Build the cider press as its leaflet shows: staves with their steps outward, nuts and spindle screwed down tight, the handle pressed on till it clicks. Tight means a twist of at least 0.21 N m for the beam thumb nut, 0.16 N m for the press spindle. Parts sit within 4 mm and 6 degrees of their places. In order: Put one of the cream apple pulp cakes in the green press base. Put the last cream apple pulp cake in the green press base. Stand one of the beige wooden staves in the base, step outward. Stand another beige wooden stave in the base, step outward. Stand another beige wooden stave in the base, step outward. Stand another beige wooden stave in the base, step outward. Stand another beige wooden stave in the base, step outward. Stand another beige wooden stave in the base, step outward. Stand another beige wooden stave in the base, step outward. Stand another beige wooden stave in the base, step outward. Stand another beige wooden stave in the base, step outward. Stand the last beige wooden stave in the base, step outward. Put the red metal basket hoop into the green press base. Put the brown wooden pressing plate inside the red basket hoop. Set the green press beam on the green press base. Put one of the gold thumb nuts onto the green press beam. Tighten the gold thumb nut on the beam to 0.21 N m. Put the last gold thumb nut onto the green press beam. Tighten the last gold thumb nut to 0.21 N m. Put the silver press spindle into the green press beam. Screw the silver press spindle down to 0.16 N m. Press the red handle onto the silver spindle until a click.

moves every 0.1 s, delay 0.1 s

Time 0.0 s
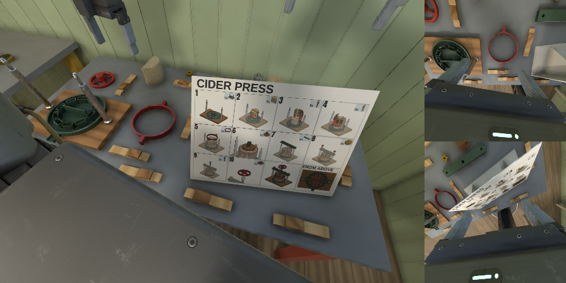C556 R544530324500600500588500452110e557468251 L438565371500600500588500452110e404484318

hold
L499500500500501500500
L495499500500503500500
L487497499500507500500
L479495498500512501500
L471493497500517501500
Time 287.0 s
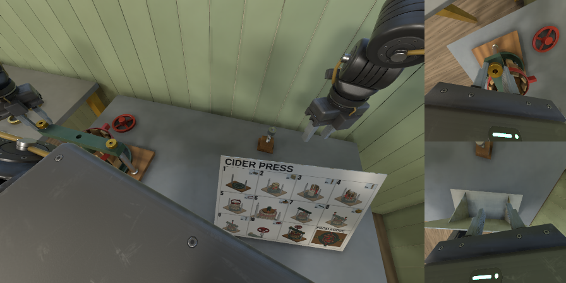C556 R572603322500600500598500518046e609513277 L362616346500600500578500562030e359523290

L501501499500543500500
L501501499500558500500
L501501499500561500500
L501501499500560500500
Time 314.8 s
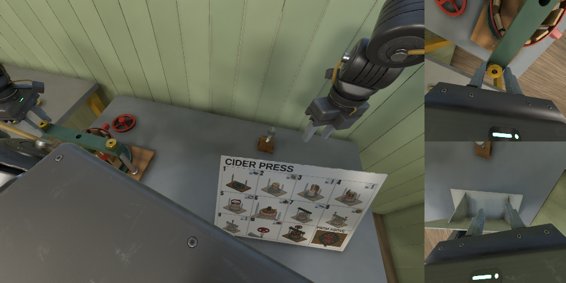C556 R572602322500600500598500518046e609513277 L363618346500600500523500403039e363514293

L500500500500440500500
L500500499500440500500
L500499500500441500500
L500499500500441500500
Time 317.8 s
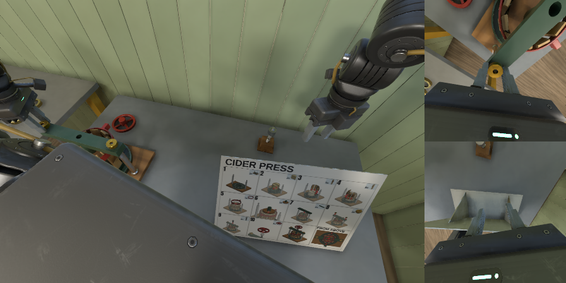C556 R572602322500600500598500518046e609513277 L362618346500600501510501401031e363514293

L502499499500561500500
L502499499500561500500
L501499499500562500500
L501499499500562500500
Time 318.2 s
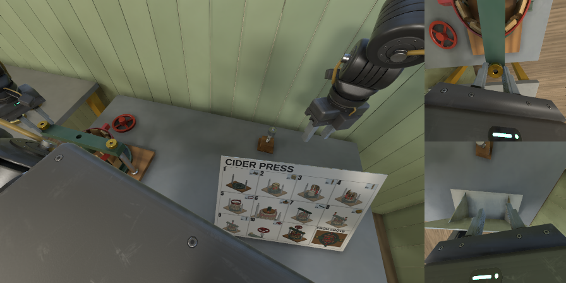C556 R572603322500600500598500518046e609513277 L363618346500600500436501423030e366510295

L501499499500561500500
L501499499500561500500
L501499499500560500500
L501499499500561500500
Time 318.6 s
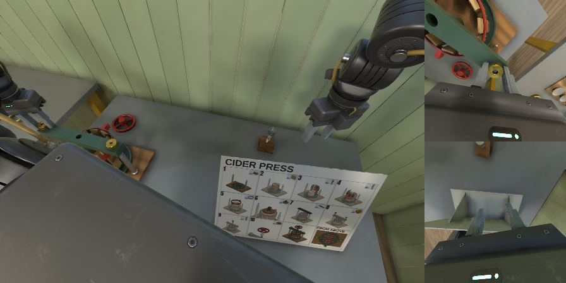C556 R572603322500600500598500518046e609513277 L363618346500600500400500493030e369506298

L501499499500561500500
L501499499500561500500
L501499499500560500500
L501499499500560500500
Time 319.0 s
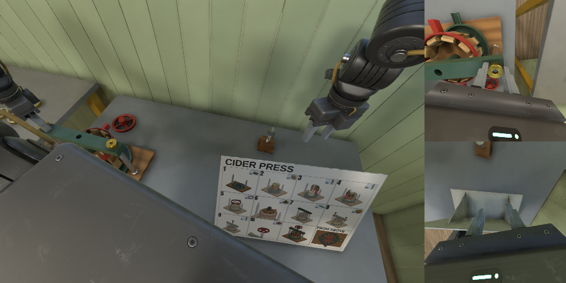C556 R572603322500600500598500518046e609513277 L363618346500600500426500567030e373503302

L501499499500557500500
L501499499500539500500
L500499499500518500504
hold
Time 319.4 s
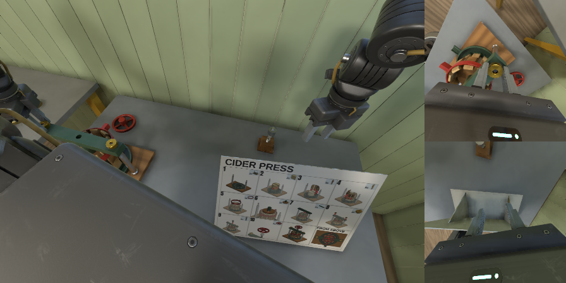C556 R572603322500600500598500518046e609513277 L363618346500600500478500598029e376500305

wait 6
L500498498
hold
hold
hold
L500498498500516500500
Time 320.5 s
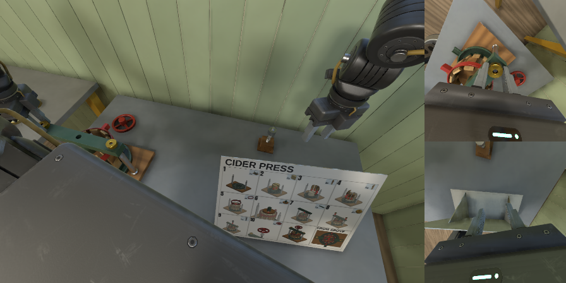C556 R572603322500600500598500518046e609513277 L363618346500600500479500598029e376500305

L500498498500529500500
L500498498500527501500
hold
L501498498500505500504
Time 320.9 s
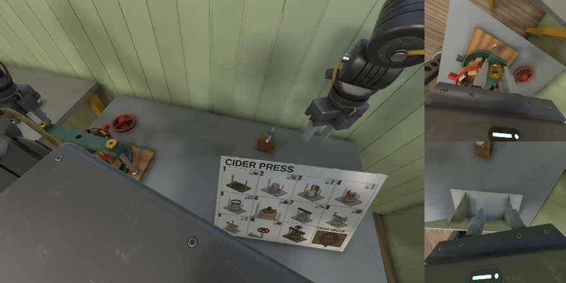C556 R572603322500600500598500517046e609513277 L362618346500600500503500600030e377499306

hold
hold
hold
hold
L501498498499501500516
